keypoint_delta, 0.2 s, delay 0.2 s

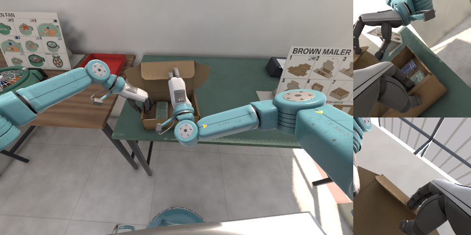R -14 333 419, -13 41 90, -6 -91 41, 35, tips 15 22 124, 21 71 126, 5 73 126. L -141 449 376, 7 100 1, -99 7 -8, 5, tips 15 -36 124, 21 -55 126, 5 -56 125. Base. Camera 512, 0 80 60, 100 0 0

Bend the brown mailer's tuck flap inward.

R540453450504529474502537489t500499500i500501500m499497500 L500500500493500500506499501t500503499i499497499m500496499 B500500500
